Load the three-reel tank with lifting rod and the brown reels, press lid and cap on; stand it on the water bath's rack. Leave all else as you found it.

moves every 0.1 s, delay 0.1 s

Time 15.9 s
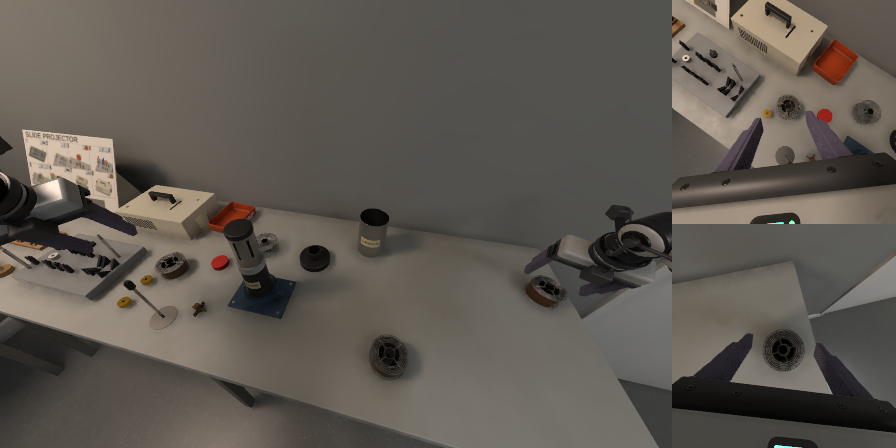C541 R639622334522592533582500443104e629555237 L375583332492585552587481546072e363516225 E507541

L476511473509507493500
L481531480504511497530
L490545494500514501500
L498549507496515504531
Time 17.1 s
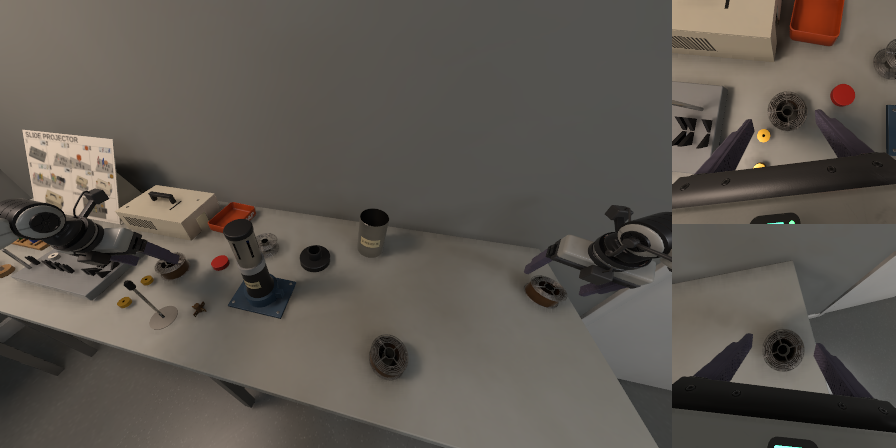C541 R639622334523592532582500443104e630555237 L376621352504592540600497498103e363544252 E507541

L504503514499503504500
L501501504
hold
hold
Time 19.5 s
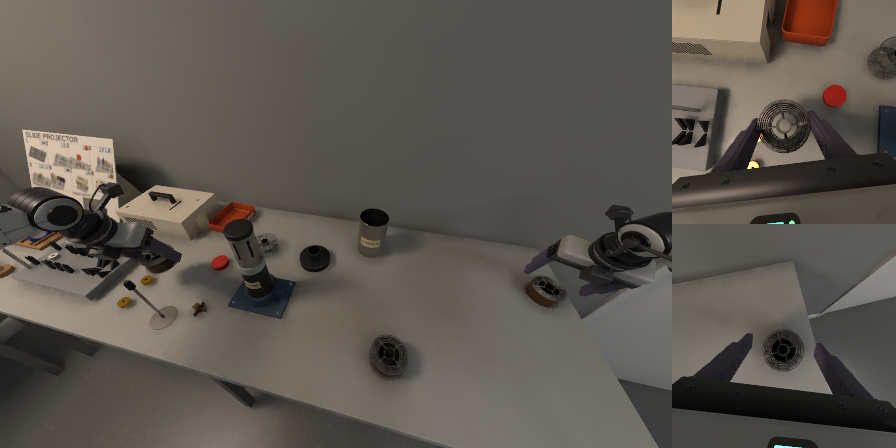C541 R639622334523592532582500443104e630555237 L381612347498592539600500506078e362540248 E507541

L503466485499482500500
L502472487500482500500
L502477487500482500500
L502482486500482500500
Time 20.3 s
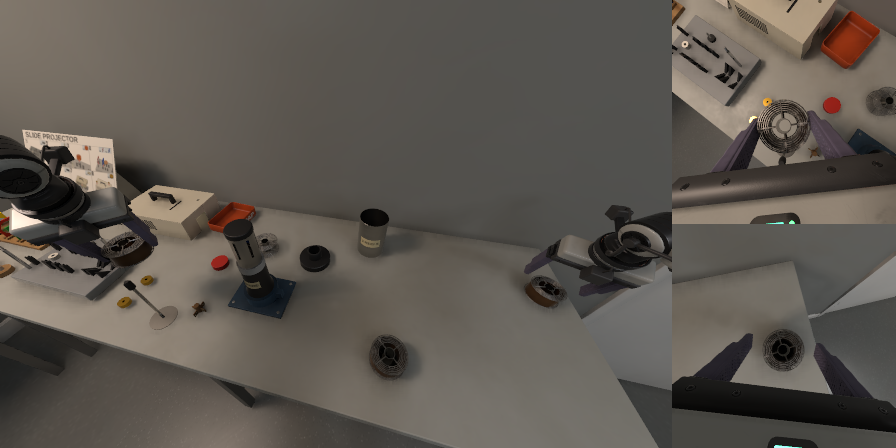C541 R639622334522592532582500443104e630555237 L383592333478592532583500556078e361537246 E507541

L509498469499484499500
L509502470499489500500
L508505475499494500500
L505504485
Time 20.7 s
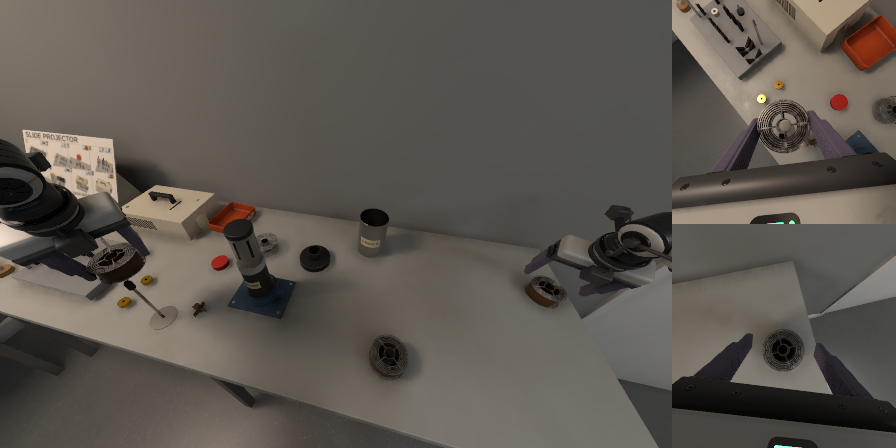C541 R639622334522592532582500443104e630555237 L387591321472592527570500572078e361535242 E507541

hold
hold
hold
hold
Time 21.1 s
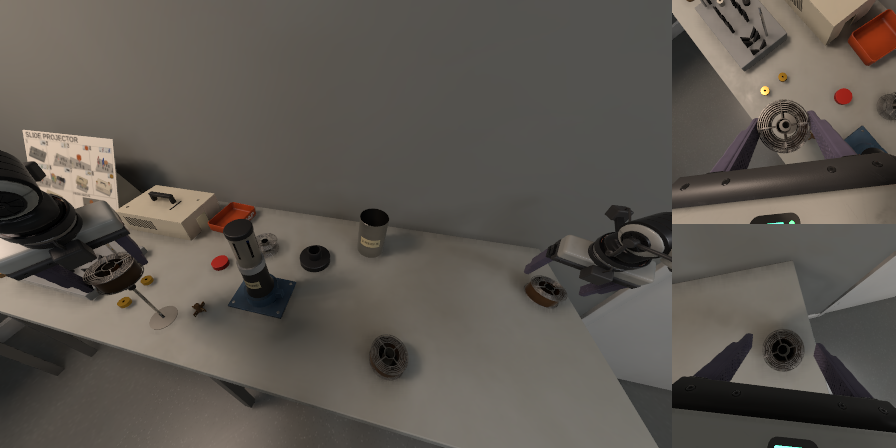C541 R639622334522592532582500443104e630555237 L388592318472592526569500572078e361534241 E507541

hold
hold
L500499501
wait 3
L501509500
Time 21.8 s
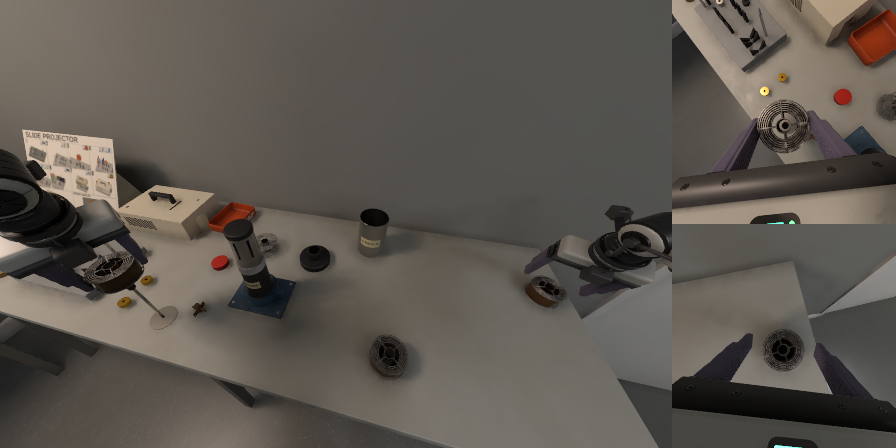C541 R639622334522592532582500443104e630555237 L388592319472592526569500572078e361534242 E507541

L501519500501500501500
L500528500
L500534500
L500540500
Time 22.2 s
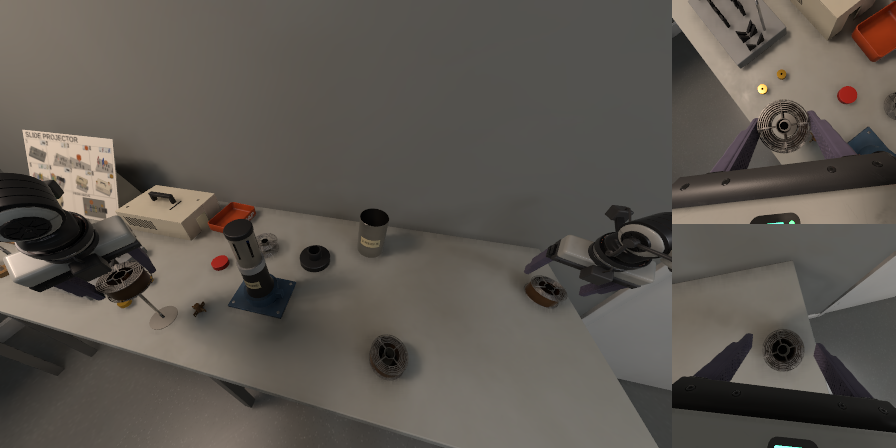C541 R639622334522592532582500443104e630555237 L388604319471592527569500572078e361535242 E507541

L500544500
L500545500
L500544500
L500538499
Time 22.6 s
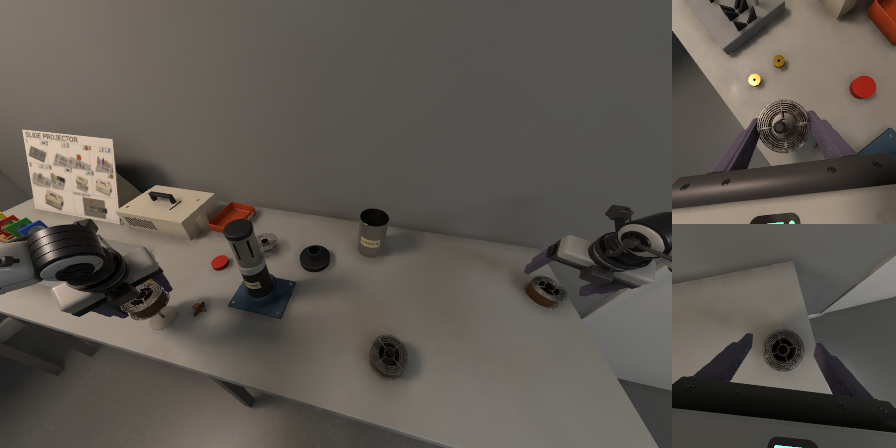C541 R639622334522592532582500443104e630555237 L388623319471592527569500572078e361539245 E507541

L501530499
L501519500
L500511500500500500524
L500505500
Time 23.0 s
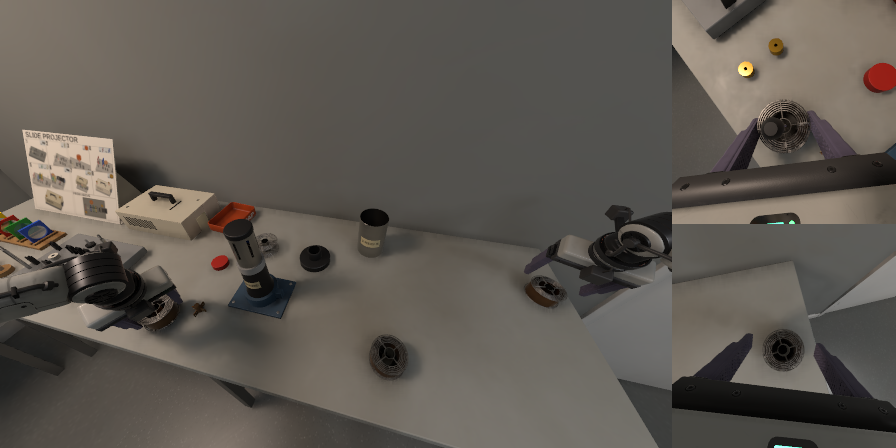C541 R639622334522592532582500443104e630555237 L388633319471592527569500572078e362543247 E507541

hold
hold
L500500500
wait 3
R500507500 L500489500499503499500
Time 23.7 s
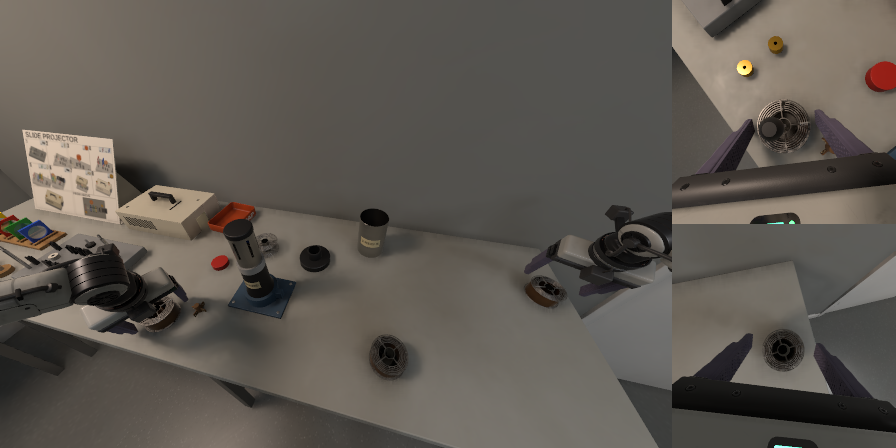C541 R639622334522592532582500443104e630555237 L388634319471592527569500572102e362543247 E507541

R500515499 L501478500499506499500
R500521499 L501472500499508499500
R501522499500500500470 L501471499498508498500
R501519499 L501470500498508498500
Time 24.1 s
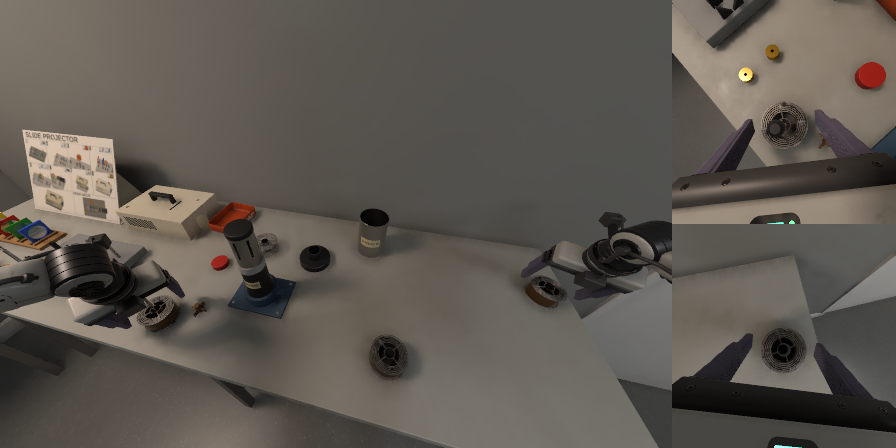C541 R639629334522592532582500443104e629558238 L388624319475593528576500565102e361537243 E507541

R500515500 L501470500498509499500e498491489
R500509500 L501470499498509499500
L501471499498508499475
L501474500498507499500
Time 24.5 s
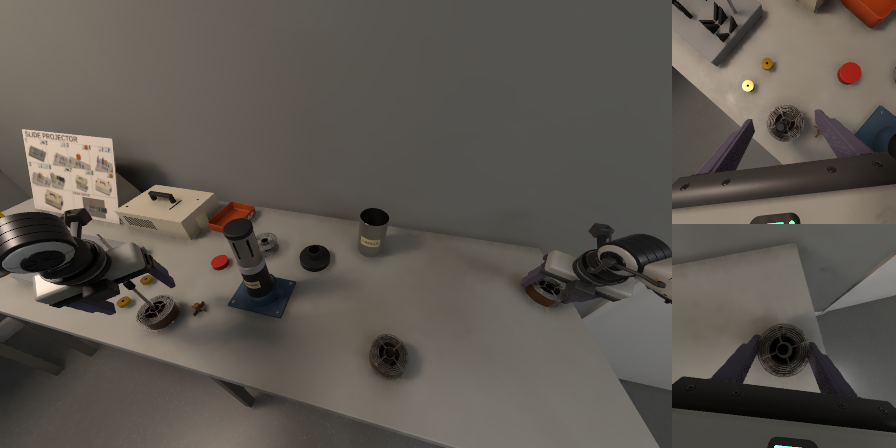C541 R639634334523592532582500443078e628559238 L389610318481594528584500555102e360532238 E507541

L501478500499507499500
R500501500500500500494 L501487500
hold
hold
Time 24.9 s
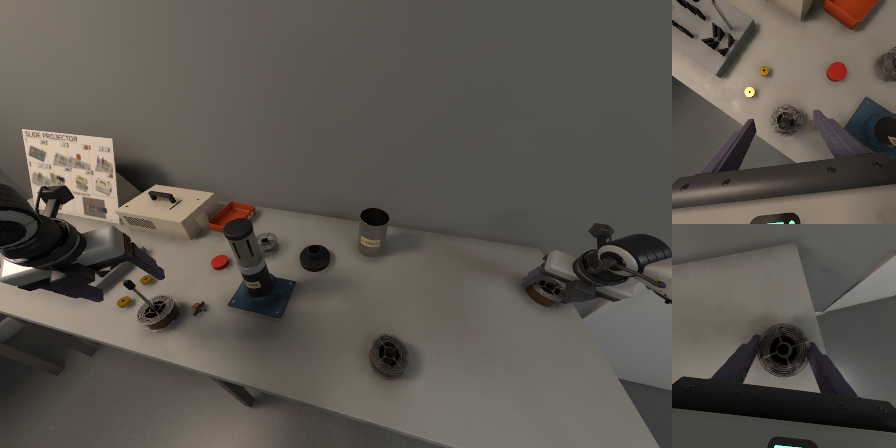C541 R639634334523592532582500443078e628559238 L389602318484595529588500548078e360530236 E507541

L500501500500500500460
L500501500500500500460
L500501500500500500473
hold
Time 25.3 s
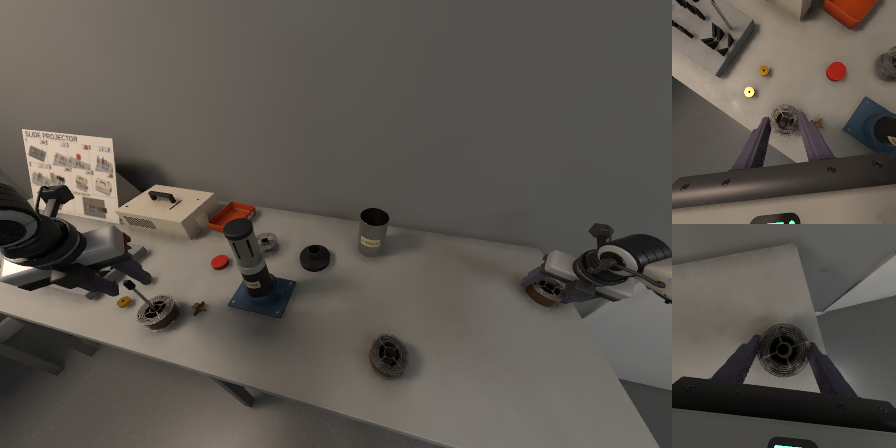C541 R639634334522592532582500443078e628559238 L389603318484595529588500548030e360530236 E507541

hold
L500500500500500500479
hold
L500501500
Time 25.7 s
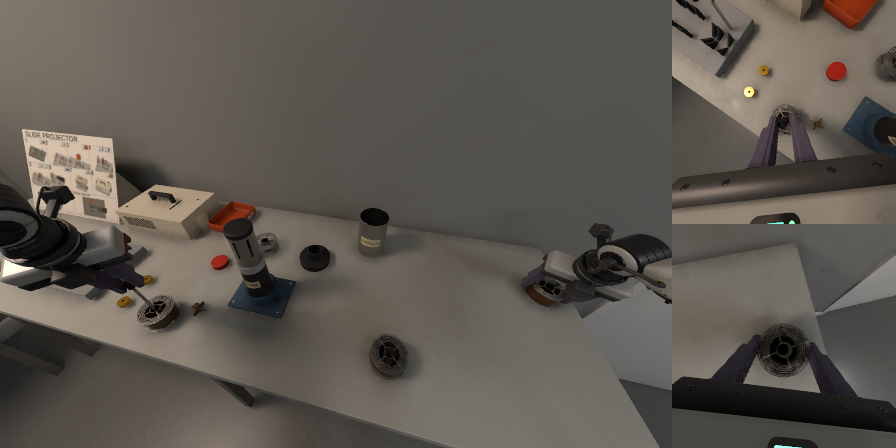C541 R639634334523592532582500443078e628559238 L389603318484595529588500548013e360530236 E507541

hold
hold
L500501500499500500490
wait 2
L499488503
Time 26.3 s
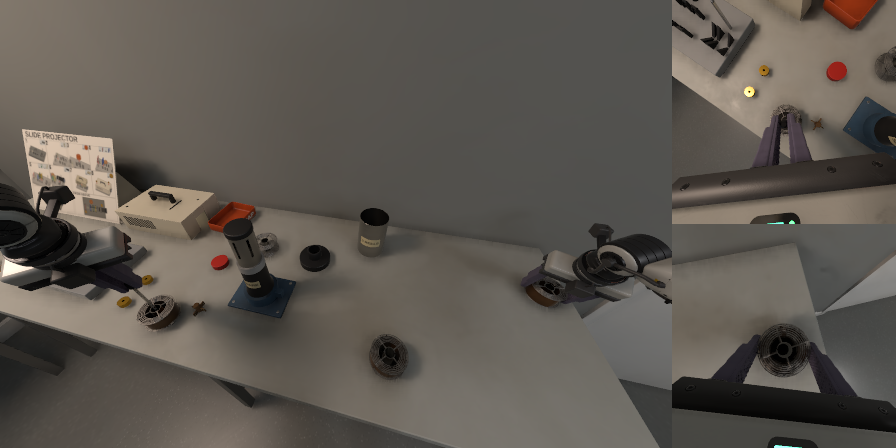C541 R639634334522592532582500443078e628559238 L389603318484595528588500548013e360530236 E507541

L499475504500501500500
L509464502501506500500
L523462498500511500500
L535468494500515500500
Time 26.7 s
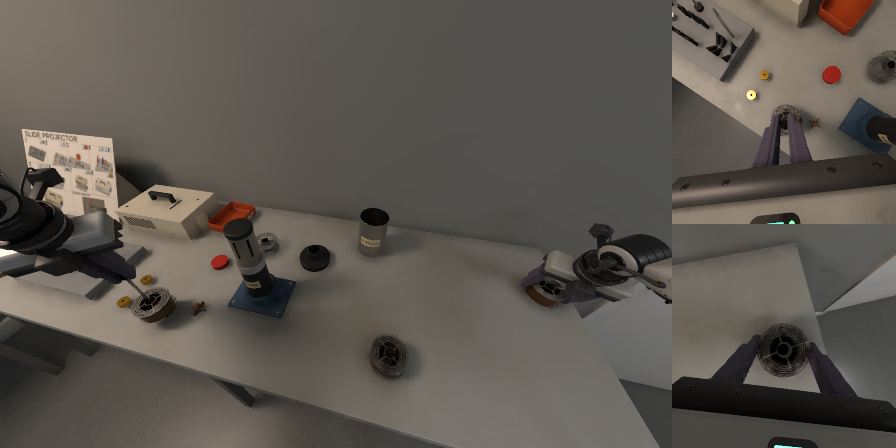C541 R639634334523592532582500443078e628559238 L392591319486595529590500543013e360531237 E507541

L541477492500517500500
L544485491500518500500
L546490491500518500500
L548494492500518500500e504513528
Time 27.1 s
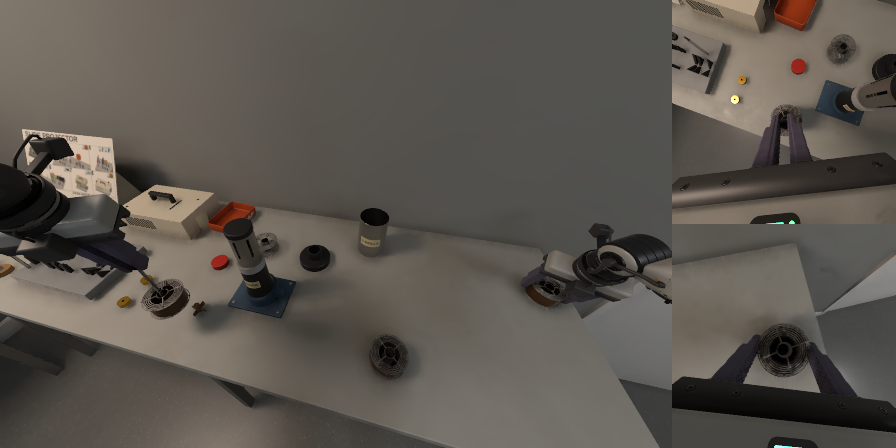C541 R639634334523592532582500443078e628559238 L410582315494595531598501518013e361536245 E507541

L550496493500518499500e508513535
L552499494500518499500e514513541
L553501496500518500500
L554503498500517500500
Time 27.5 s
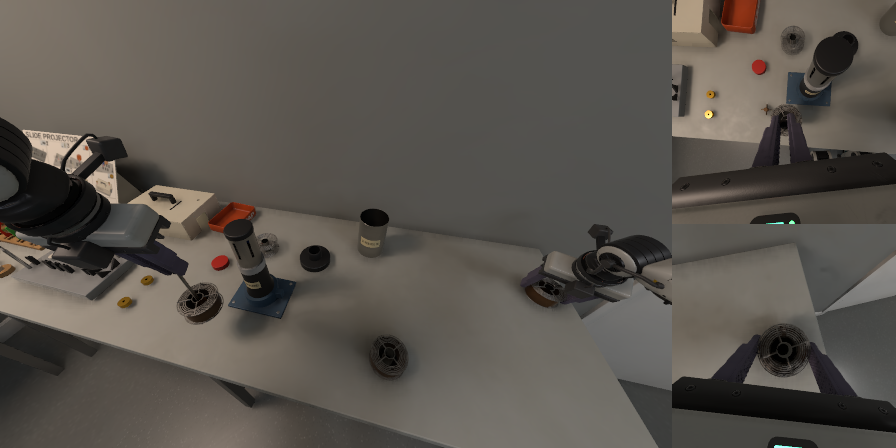C541 R639634334523592532582500443078e628559238 L432582312503595532600501490013e367543263 E507541

L554505500500516499500
L553506502500514499500
L553507505500513499500e534507541
L552509507500513499500e536500536
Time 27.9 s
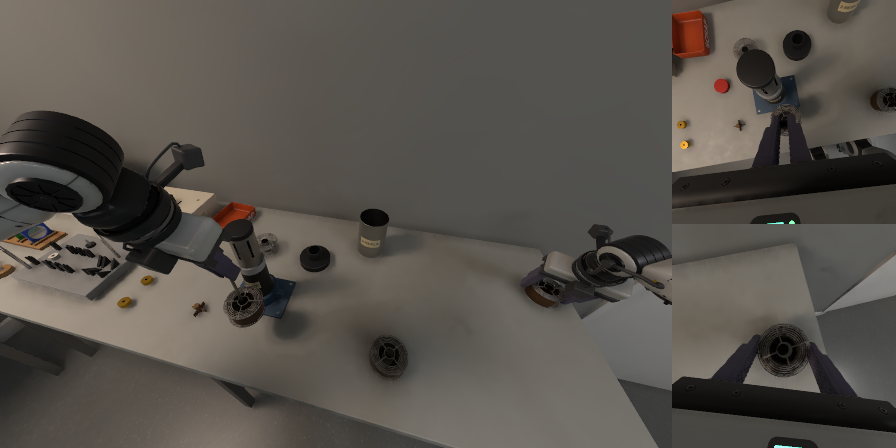C541 R639634334523592532582500443078e628559238 L456584312510595530595500468013e382549284 E507541

L551510510500512500500e537502533
L550511513500510499500
L549512516500508499500
L547513520500507499500
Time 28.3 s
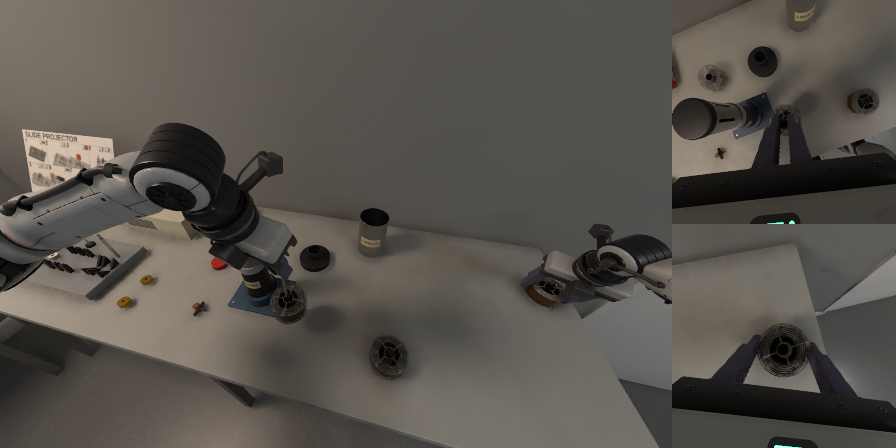C541 R639634334523592532582500443078e628559238 L478589317515595528588500452013e400550297 E507541

L545514522500505499500
L541514524500503499500
L536515524501502499500
L524517518
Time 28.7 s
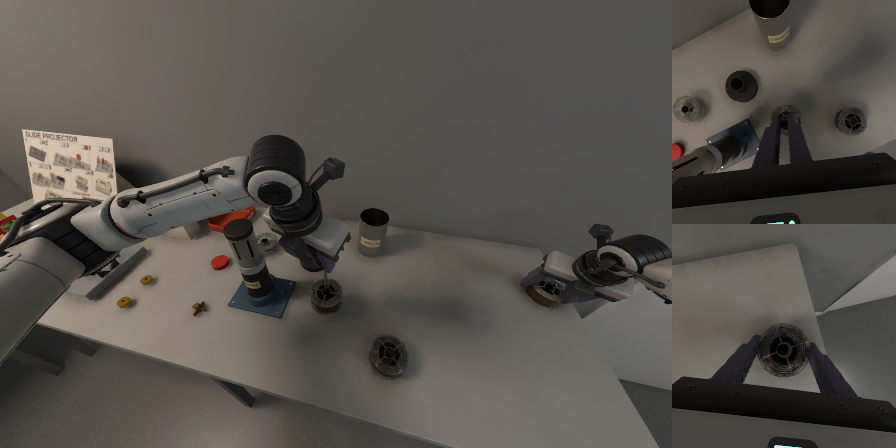C541 R639634334523592532582500443078e628559238 L497595327517595526584500446013e416553303 E507541

L511518509
L503516504
L499512502500500500531
L499507501
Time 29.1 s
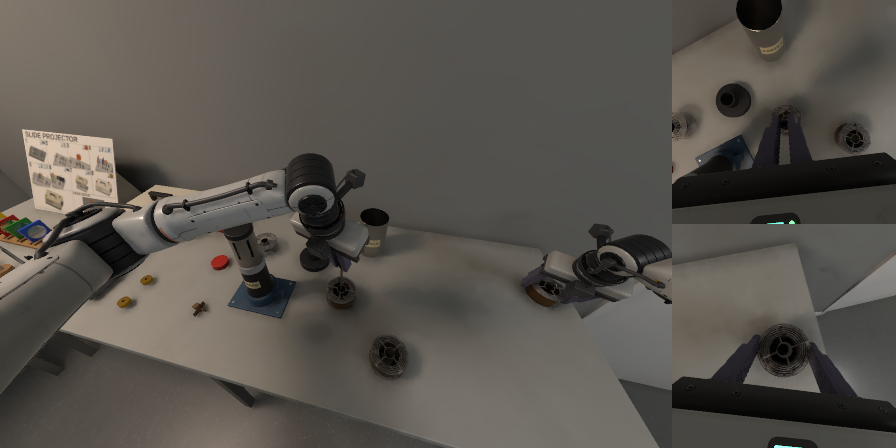C541 R639634334523592532582500443078e628559238 L502602330518595527584500446013e418556303 E507541

hold
hold
hold
hold
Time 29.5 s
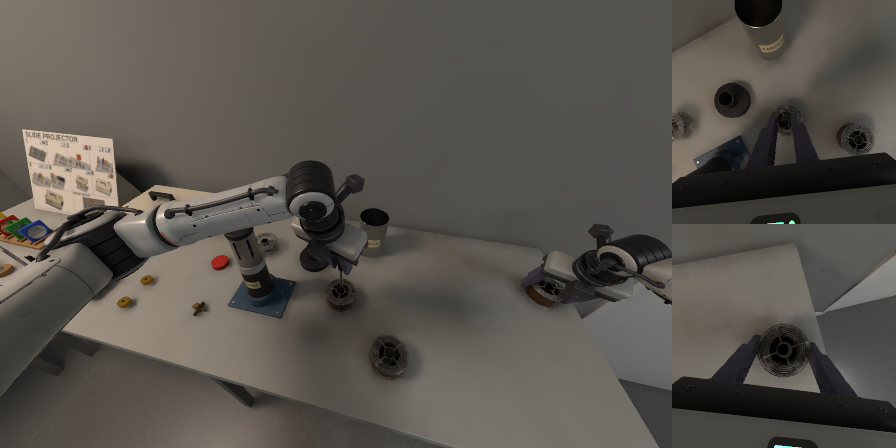C541 R639634334523592532582500443078e628559238 L502603330517595527584500446043e417557303 E507541

hold
hold
R490492501500498500500 L497487498
R478482503500496500500 L492475498500499500500
R465474505500493500500 L481469509500496500500
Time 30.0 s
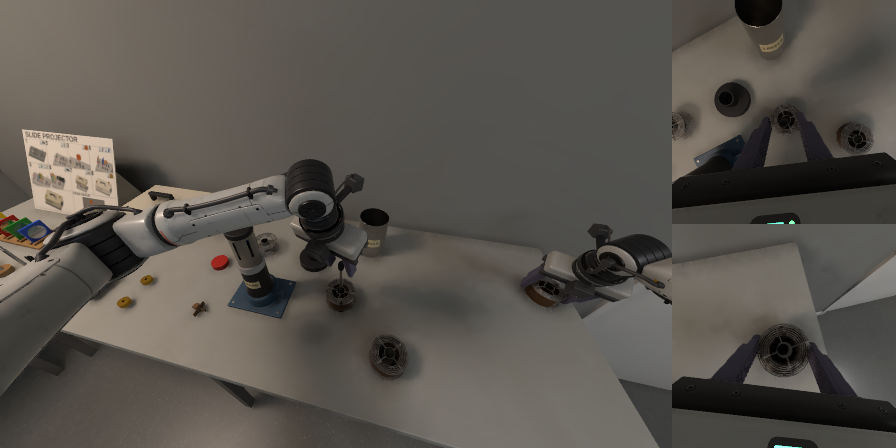C541 R636632334522592533583500444078e628558238 L501599330517595527584500446044e416554303 E507541

R456472505500489500500 L471471521501493500500
R451473506500487500500 L465480530501490500500
R450474505500485501500 L462489535501488500503
R449476504500485501500 L461496538501488500500
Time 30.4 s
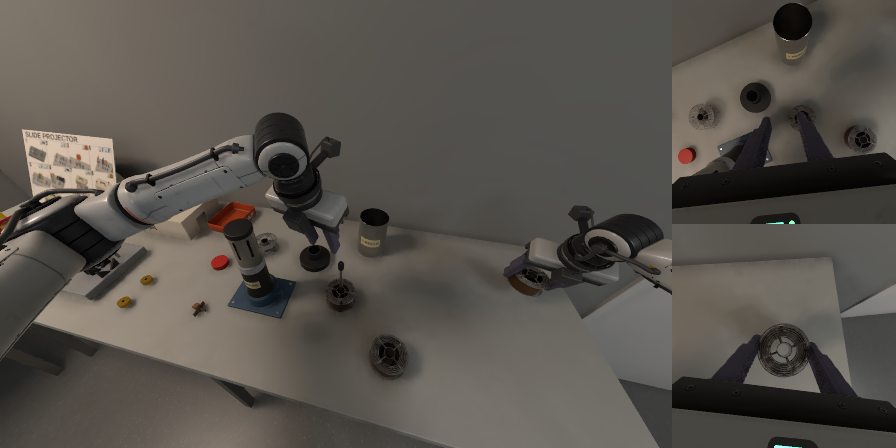C541 R617620336516592536591500459078e628557241 L488589340514594530590500457044e408549302 E507541

R449478503500485500500 L461501538502488500509
R448479503500484500500 L460506536502487500500
R448479502500484500500 L459509534502487500509
R448480502500485501500e491498520 L459511533502487500500
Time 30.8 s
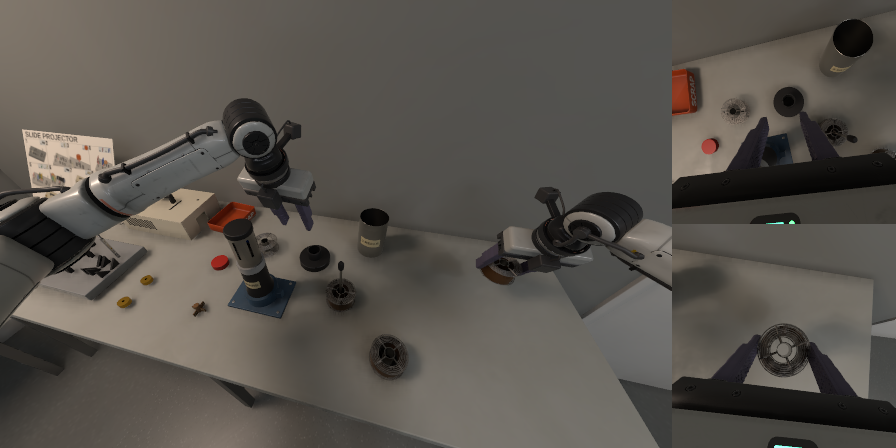C541 R594610338508592539598500482078e625557247 L470590356508594534597501475061e401549298 E507541

R447481501500485501500e488499523 L458513531502487500508
R447482501500486500500e486499525 L457516528502487500500
R447483500500486500500 L456519525503488500504
R446484499500486500500 L455522520502488500500
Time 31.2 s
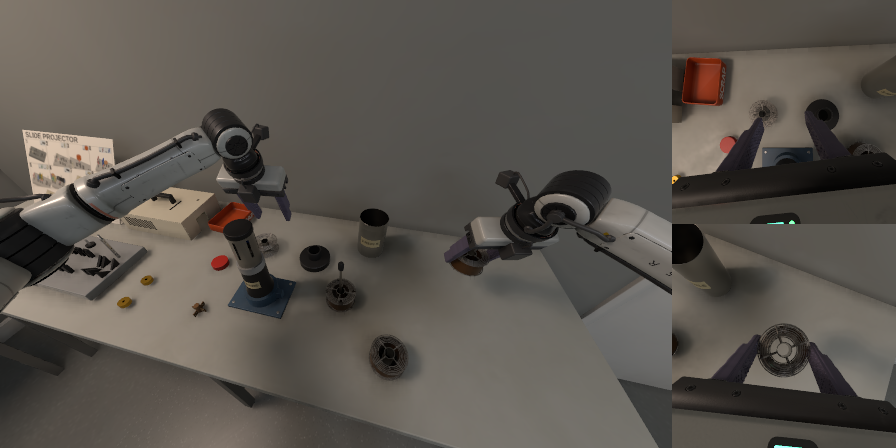C541 R571602338499592540600500504078e619557258 L452597369502593537600501494074e395551294 E507541

R446485498500486500500 L455524515502488500500
R446486498500487501500 L455526509502489500500
R446487497499488501500 L455529502502490500500
R446488496500489500500 L458530493501492500500
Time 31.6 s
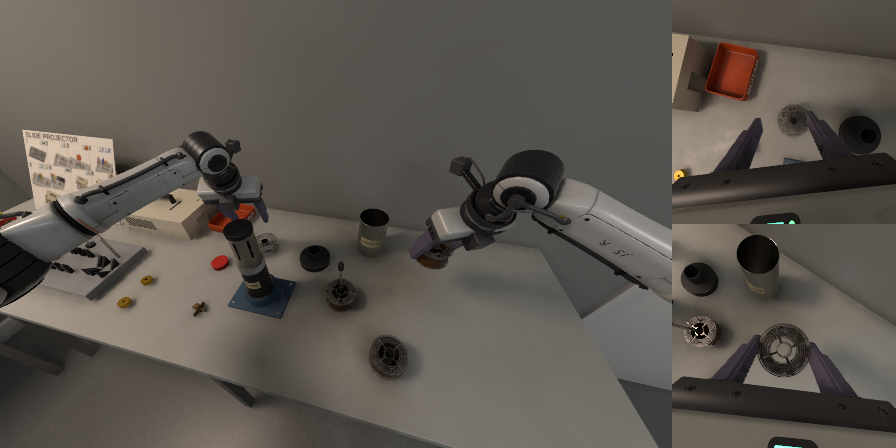C541 R547596337490592538597500524078e609557270 L432608375495592539599501511074e388555288 E507541

R446490496500490500500 L461530485501494500500
R445492495500491501500 L465530478501495500500
R446494493500492501500 L469528474501496500500
R446496492501493500500 L477522475
